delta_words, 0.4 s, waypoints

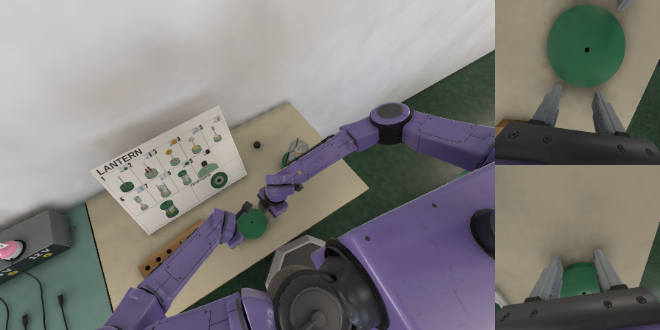R 48 791 234, -11 99 -8, 58 0 -82, 49. L -66 790 155, 11 99 8, 58 0 -82, 50. Base. Camera 814, -3 88 47, 100 3 0

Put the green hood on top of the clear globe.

R left 7 down 9 near 6 L right 8 down 9 away 6 tipaway 0 B500500500
